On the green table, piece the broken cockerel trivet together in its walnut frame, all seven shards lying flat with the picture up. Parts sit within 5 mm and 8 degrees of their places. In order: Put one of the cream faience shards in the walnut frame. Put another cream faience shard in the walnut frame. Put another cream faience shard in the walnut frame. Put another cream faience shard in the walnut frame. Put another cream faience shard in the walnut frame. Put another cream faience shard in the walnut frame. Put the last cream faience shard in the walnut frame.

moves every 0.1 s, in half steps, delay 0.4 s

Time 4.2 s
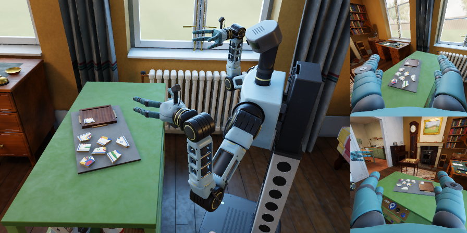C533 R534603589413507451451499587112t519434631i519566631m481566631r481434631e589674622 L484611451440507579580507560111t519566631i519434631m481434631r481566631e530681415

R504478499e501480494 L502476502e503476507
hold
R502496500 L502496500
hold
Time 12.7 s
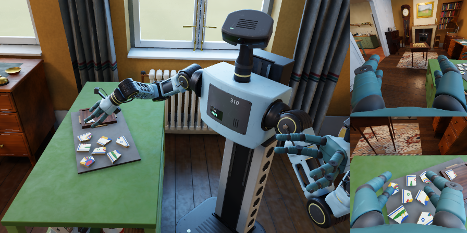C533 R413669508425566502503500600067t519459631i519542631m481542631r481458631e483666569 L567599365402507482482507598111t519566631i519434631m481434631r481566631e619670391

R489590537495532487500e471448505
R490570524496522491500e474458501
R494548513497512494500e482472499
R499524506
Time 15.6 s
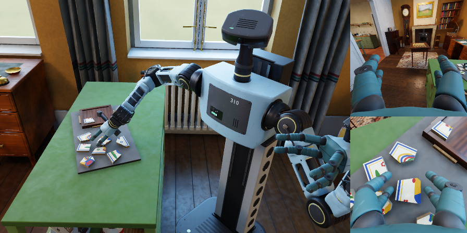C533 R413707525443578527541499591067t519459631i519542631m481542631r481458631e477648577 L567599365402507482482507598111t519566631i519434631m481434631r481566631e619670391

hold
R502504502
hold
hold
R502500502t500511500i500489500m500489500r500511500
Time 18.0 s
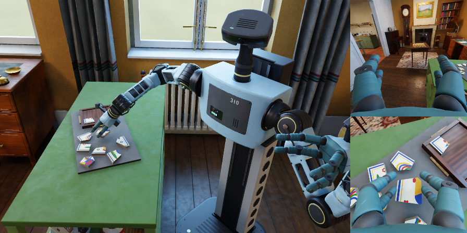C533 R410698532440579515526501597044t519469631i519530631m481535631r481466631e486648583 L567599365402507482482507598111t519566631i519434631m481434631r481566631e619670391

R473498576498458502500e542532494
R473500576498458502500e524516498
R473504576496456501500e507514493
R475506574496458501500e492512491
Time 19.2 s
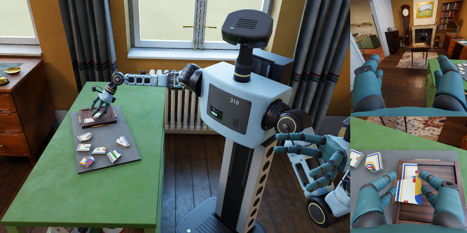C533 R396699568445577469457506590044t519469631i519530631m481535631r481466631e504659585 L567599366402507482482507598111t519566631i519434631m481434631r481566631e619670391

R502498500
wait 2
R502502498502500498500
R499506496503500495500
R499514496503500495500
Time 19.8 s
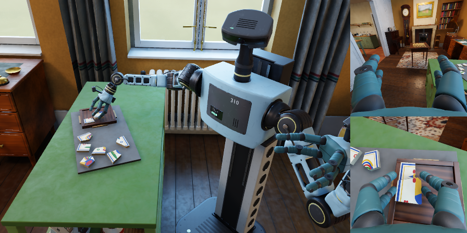C533 R396700569445577468455505589044t519469631i519530631m481535631r481466631e503658585 L567599366402507482482507598111t519566631i519434631m481434631r481566631e619670391

R500518498
R502518500
R502514500
R502510498
hold
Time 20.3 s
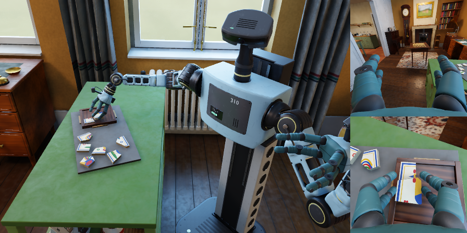C533 R396701568447579469455505589044t519469631i519530631m481535631r481466631e501658585 L567599366402507482482507598111t519566631i519434631m481434631r481566631e619670391

R500500498
hold
hold
hold
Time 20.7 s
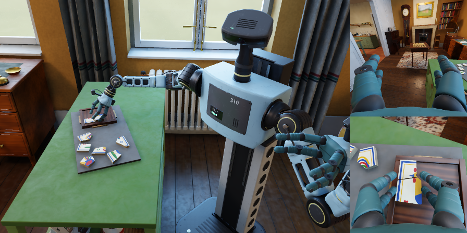C533 R396704568447579469455505589044t519469631i519530631m481535631r481466631e501659585 L567599366402507482482507598111t519566631i519434631m481434631r481566631e619670391

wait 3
R502500500498500500500
hold
R500500500
R500498500498500500500
hold
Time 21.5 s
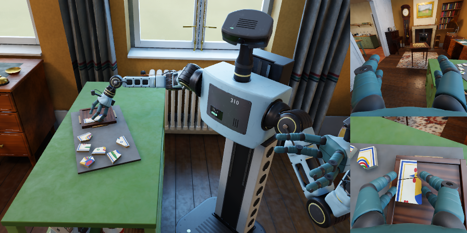C533 R395704568447579469455505589044t519469631i519530631m481535631r481466631e501659585 L567599366402507482482507598111t519566631i519434631m481434631r481566631e619670391

hold
hold
hold
hold
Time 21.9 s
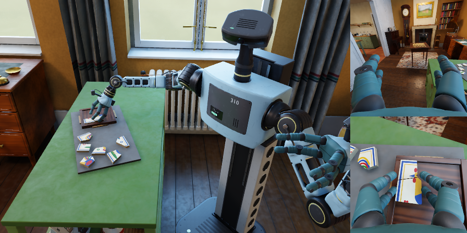C533 R395704568447579468455506589044t519469631i519530631m481535631r481466631e501659584 L567599366402507482482507598111t519566631i519434631m481434631r481566631e619670391

Rt500499500i500501500m500495500r500504500
Rt500495500i500506500m500501500r500499500
Rt500490500i500511500m500505500r500493500
Rt500490501i500512501m500507500r500492500
Rm500507500r500492500
Rt500497500i500505500m500504500r500496500
Rr500498500
hold
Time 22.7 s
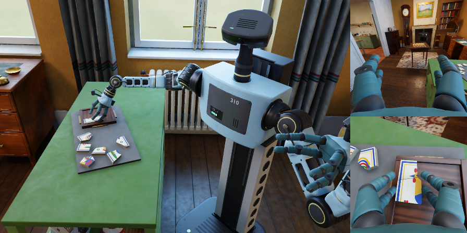C533 R395704568447578468455507589053t519465631i519534631m481536631r481465631e501659584 L567599366402507482482507598111t519566631i519434631m481434631r481566631e619670391

R502496500
R502488500
R506478497500504500500
R511466492500508500500
R520464478502518500500
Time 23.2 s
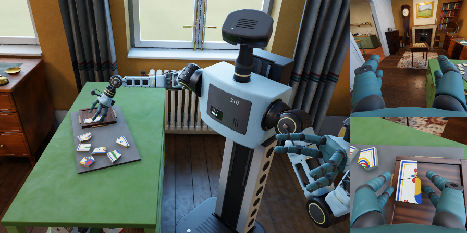C533 R395704568447578468455507589068t519458631i519542631m481542631r481458631e501659584 L567599366402507482482507598111t519566631i519434631m481434631r481566631e619670391

R534466463502530500500
R546472451502540502500
R551478446500546502500
R553484445500546502500
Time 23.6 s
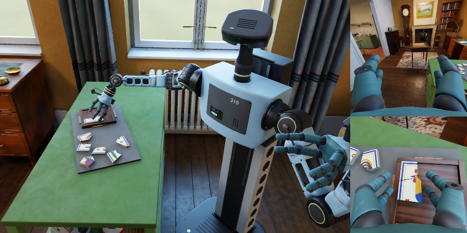C533 R396701567447579469457507590068t519458631i519542631m481542631r481458631e502658585 L567599366402507482482507598111t519566631i519434631m481434631r481566631e619670391

R551490446500546500500
R551492444502546500500
R549494444502546500500
R549496444502546500500
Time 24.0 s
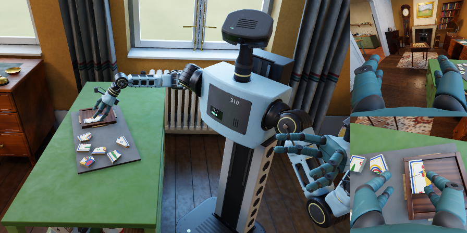C533 R403696560441579482477505597068t519458631i519543631m481542631r481458631e510659587 L567599366402507482482507598111t519566631i519434631m481434631r481566631e619670391

R545498445502546502500e478526480
R540500444502546500500e459522477
R536502442502546500500e438504483
R534504441502546500500e415478491
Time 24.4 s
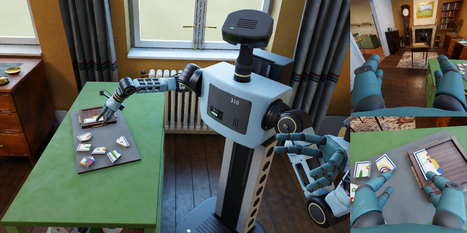C533 R411694551438579500505503600068t519458631i519543631m481542631r481458631e513662585 L567599366402507482482507598111t519566631i519434631m481434631r481566631e619670391

R538508440502546500500e399458492
R546510441502546498500e390448486
R556514443502546498500e390446476
R562518452502544498500e398450466
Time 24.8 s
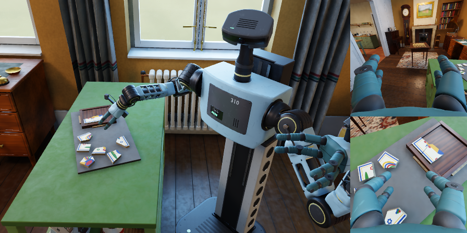C533 R419694541440578519533502594068t519458631i519543631m481542631r481458631e507665582 L567599365402507482482507598111t519566631i519434631m481434631r481566631e619670391

R564524462502542498500e418466462
R552526472499534496500e444488464
R535528481499522496500e471504473
R519524490e487506482
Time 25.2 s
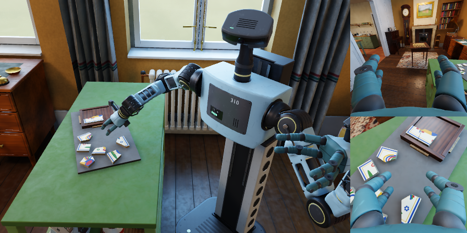C533 R427696530448577535557501582068t519458631i519543631m481542631r481458631e489657580 L567599365402507482482507598111t519566631i519434631m481434631r481566631e619670391

R509514496500504498500
R504506499
hold
hold
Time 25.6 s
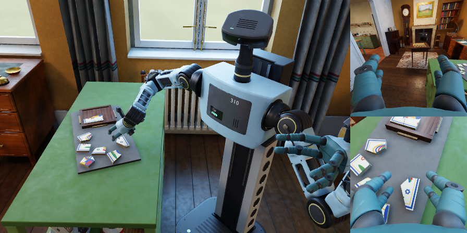C533 R436700525457577547573500568068t519458631i519543631m481542631r481458631e477654574 L567599365402507482482507598111t519566631i519434631m481434631r481566631e619670391

hold
hold
hold
R500514502500500498500e496494499
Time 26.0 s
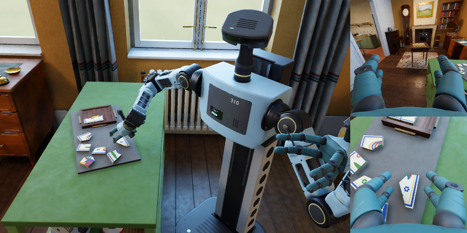C533 R437702524458577547575500566068t519458631i519543631m481542631r481458631e477655573 L567599365402507482482507598111t519566631i519434631m481434631r481566631e619670391

R500526502e491490498
R500530502e489488498
R500524502e491490498
R502514502
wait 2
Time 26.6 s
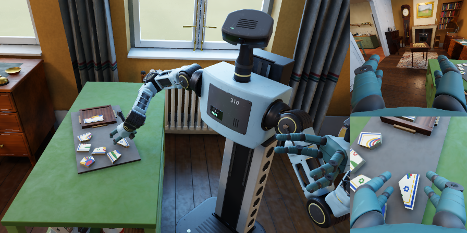C533 R437705524459578547575499567068t519458631i519543631m481542631r481458631e476654572 L567599365402507482482507598111t519566631i519434631m481434631r481566631e619670391

hold
R498500502t500512500i500488500m500488500r500512500
R499500504e492486499
R499500504t500512500i500488500m500488500r500512500e492486501
Rt500511500i500488500m500488500r500512500
Rt500503499i500496499m500496499r500504499
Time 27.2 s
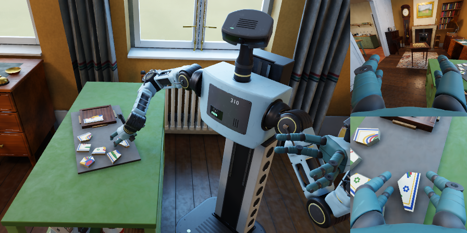C533 R437708524459578547575499566068t519458631i519543631m481542631r481458631e475653572 L567599365402507482482507598111t519566631i519434631m481434631r481566631e619670391

Rt500504499i500494499m500494499r500506499
Rt500504500i500494499m500493499r500507499
Rt500504500m500493499r500507499
hold
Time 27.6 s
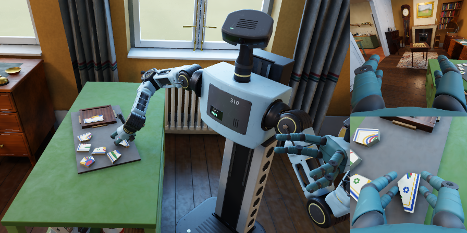C533 R437708525459578547575499567042t519471631i519530631m481530631r481470631e474651572 L567599365402507482482507598111t519566631i519434631m481434631r481566631e619670391

hold
hold
hold
R500494502
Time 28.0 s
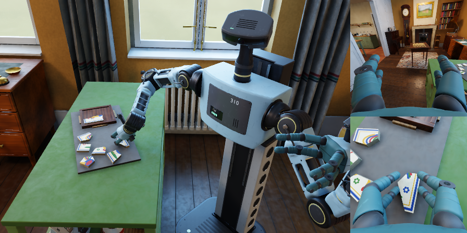C533 R437708525459578547575499567029t519477630i519522630m481527631r481473631e474651572 L567599365402507482482507598111t519566631i519434631m481434631r481566631e619670391

R500488502
R501476504
R498470509500496500500
R489468518500492500500
R480474526500486498500e496428523
R475476527500480498500e514450530
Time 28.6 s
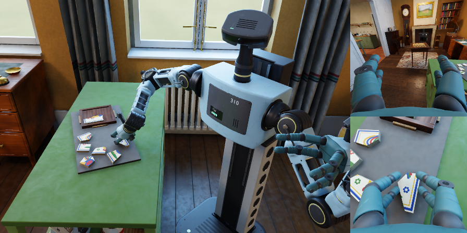C533 R437707525459578547575499566028t519477630i519522630m481527631r481473631e474650572 L567599365402507482482507598111t519566631i519434631m481434631r481566631e619670391

R473478529500478498500e542496539
R462478546500472500500e579538550
R451478566502464502500
R449480585505458503500
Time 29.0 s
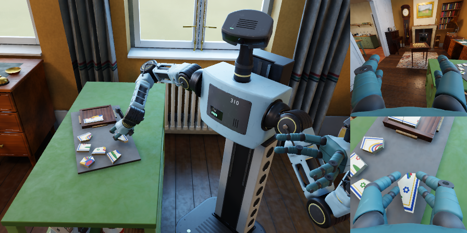C533 R434702528457578545571499571028t519477630i519522630m481527631r481473631e473641575 L567599365402507482482507598111t519566631i519434631m481434631r481566631e619670391

R454482590505454503500e632546545
R462486591505454503500e633550528
R465488588505452503500e625548513
R465492586503452504500e606544501
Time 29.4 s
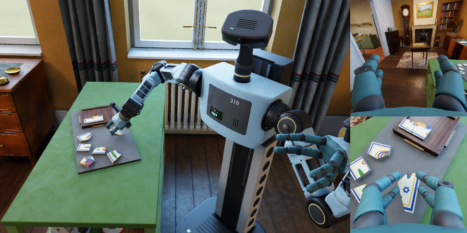C533 R427699535450579535556498583028t519477630i519522630m481527631r481473631e484644583 L567599365402507482482507598111t519566631i519434631m481434631r481566631e619670391

R462494582503452504500e582538493
R458498581502452502500e559536487
R456498579502452502500e536532485
R454500582502454502500e515528485
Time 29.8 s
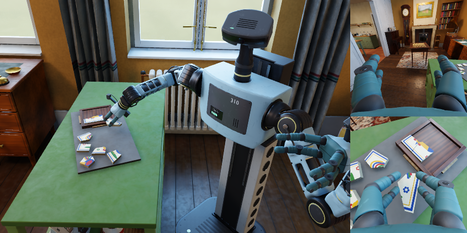C533 R420696550442578522531497595028t519477630i519522630m481527631r481473631e506652589 L567599366402507482482507598111t519566631i519434631m481434631r481566631e619670391

R454500580501454504500e497528484
R454502580501454504500e481522485
R456504579503452504500e466506494
R456506579503452504500e453490501
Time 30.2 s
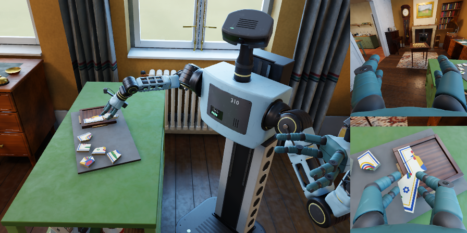C533 R412696564438578505502495600028t519477630i519522630m481527631r481473631e518658588 L567599366402507482482507598111t519566631i519434631m481434631r481566631e619670391

R456506579503452504500e440480503
R459508575503456504500e433480500
R463510566503462504500
R473512550502472502500
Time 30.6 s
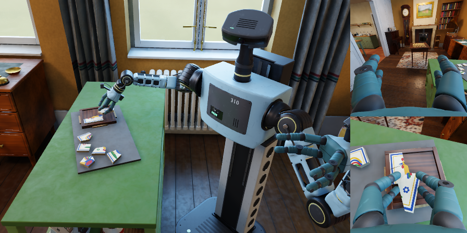C533 R404696578438577487474495596028t519477630i519522630m481527631r481473631e515661586 L567599366402507482482507598111t519566631i519434631m481434631r481566631e619670391

R482512534502482502500
R493510518502490502500
hold
R502500502
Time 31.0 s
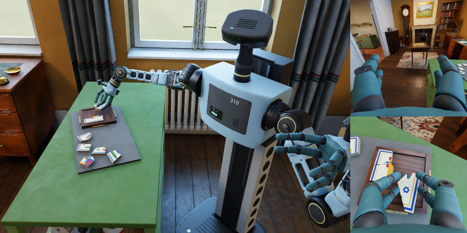C533 R397698590442576472450494586028t519477630i519522630m481527631r481473631e504658586 L567599366402507482482507598111t519566631i519434631m481434631r481566631e619670391

R502498502502500500500
hold
hold
hold
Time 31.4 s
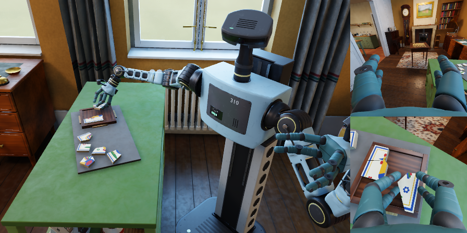C533 R395700593443576469445493583028t519477630i519522630m481527631r481473631e498657585 L567599366402507482482507598111t519566631i519434631m481434631r481566631e619670391

R502506498502500500500
R502516498504500497500
R502520498
R502520500
R502512502
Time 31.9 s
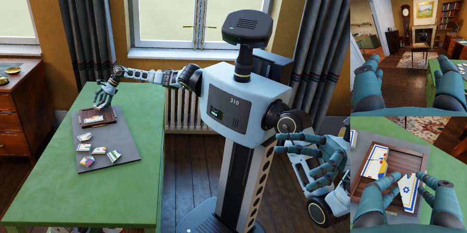C533 R395700594444577469444493583028t519477630i519522630m481527631r481473631e498656585 L567599366402507482482507598111t519566631i519434631m481434631r481566631e619670391

R503506504
R503500504
hold
hold
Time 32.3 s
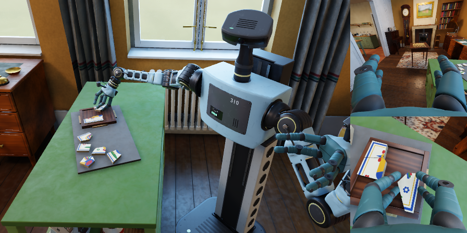C533 R395703593445578470444492583028t519477630i519522630m481527631r481473631e498657584 L567599366402507482482507598111t519566631i519434631m481434631r481566631e619670391

hold
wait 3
Rt500499500i500502500m500496499r500504499
Rt500492501i500509501m500503500r500497500
Rt500485501i500516501m500511500r500489500
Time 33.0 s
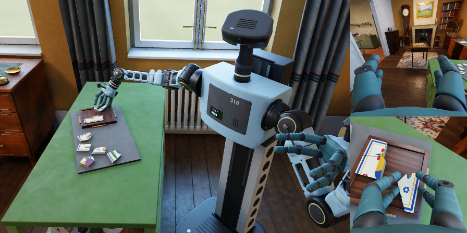C533 R395704594445578470444492583028t519477630i519522630m481527631r481473631e498657584 L567599366402507482482507598111t519566631i519434631m481434631r481566631e619670391

Rt500483501i500517501m500513500r500487500
Rt500488500m500513500
Ri500507500m500507500
Rr500496500
Rr500498500
R502494500r500499500
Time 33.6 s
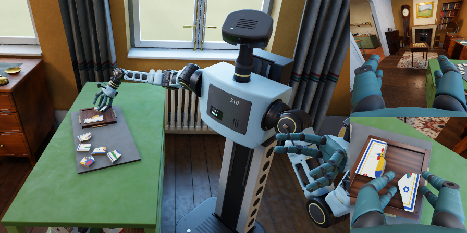C533 R395704594445578470444492583057t519463632i519536631m481536631r481464631e498657584 L567599366402507482482507598111t519566631i519434631m481434631r481566631e619670391

R502488500
R505478493500496500500
R509468482502492500500
R517464458502482498500
R527466428501472496500
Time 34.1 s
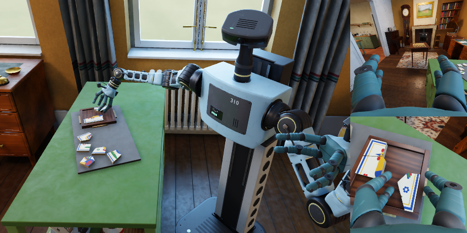C533 R395704594445578470444492583065t519459631i519540631m481541631r481459631e498657584 L567599366402507482482507598111t519566631i519434631m481434631r481566631e619670391

R537474404501462494500
R541480393503456493500
R542484388503454493500
R542488388503454493500
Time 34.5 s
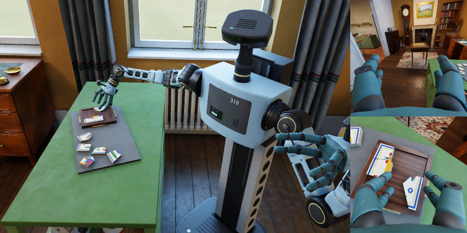C533 R397699589447579468439492579065t519459631i519540631m481541631r481459631e499656585 L567599366402507482482507598111t519566631i519434631m481434631r481566631e619670391

R544492386502454491500
R544494388505454493500
R544496388505454493500
R544496388505454493500
